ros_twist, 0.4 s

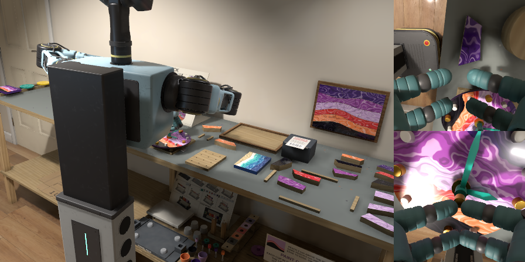R 429 54 74, -6 6 -100, 10 -99 -7, 2, tips 19 -9 109, 19 9 108, -19 6 108, -19 -6 107. L 396 235 126, 0 0 -100, 100 0 0, 14, tips 19 15 109, 19 -15 109, -19 -15 109, -19 15 109. Base. Camera -782 -626 649, 85 38 -38, 42 -91 4

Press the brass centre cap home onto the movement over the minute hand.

right_twist: {linear: {x: -0.001, y: 0.001, z: -0.005}, angular: {x: 0.00, y: 0.00, z: 0.00}}
right_gripper: {position: 0.000}
right_thumb: {thumb_x: 0.000, thumb_y: 0.000, thumb_z: 0.000}
right_index: {index_x: 0.000, index_y: 0.000, index_z: 0.000}
right_middle: {middle_x: 0.000, middle_y: 0.000, middle_z: 0.000}
right_ring: {ring_x: 0.000, ring_y: 0.000, ring_z: 0.000}
left_twist: {linear: {x: 0.000, y: 0.000, z: 0.000}, angular: {x: 0.00, y: 0.00, z: 0.00}}
left_gripper: {position: 0.014}
left_thumb: {thumb_x: 0.000, thumb_y: 0.000, thumb_z: 0.000}
left_index: {index_x: 0.000, index_y: 0.000, index_z: 0.000}
left_middle: {middle_x: 0.000, middle_y: 0.000, middle_z: 0.000}
left_ring: {ring_x: 0.000, ring_y: 0.000, ring_z: 0.000}
cmd_vel: {linear: {x: 0.000, y: 0.000}, angular: {z: 0.000}}
